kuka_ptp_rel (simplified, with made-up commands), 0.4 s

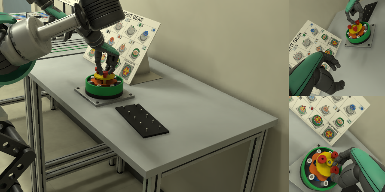R joints 132 35 -123 122 68 -56 86, 475 -46 963, -1 2 -100, 99 16 -1, 18, tips 15 31 124, 24 63 125, 6 64 126, -10 42 56, -22 42 51. L joints 122 88 -103 124 101 -62 -6, 431 262 1023, 0 0 -100, -74 67 0, 36, tips 15 -21 125, 24 -72 126, 6 -72 125, -10 -40 66, -21 -39 59. Torso joints 234. Base. Camera -218 -1182 1469, 56 71 -41, 80 -59 7

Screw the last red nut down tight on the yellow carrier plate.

R: PTP_REL {A1 -2.84, A2 -16.25, A3 3.32, A4 -12.95, A5 15.77, A6 -25.42, A7 37.48}
R: GRIP(2.8)
L: PTP_REL {A1 -0.10, A2 -0.13, A3 -0.09, A4 0.01, A5 -0.14, A6 0.12, A7 0.12}
L: GRIP(36.4)
